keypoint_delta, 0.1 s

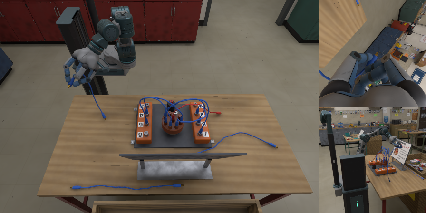R -372 539 568, -63 61 -49, -70 -72 1, 10, tips 0 -14 159, -15 0 130, 0 14 157, 23 0 97. Base. Camera 990, 0 78 62, 100 0 0

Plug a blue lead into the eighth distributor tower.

R528482529496490492515501482t500514493i498500498m500484491r501500502 B500500500
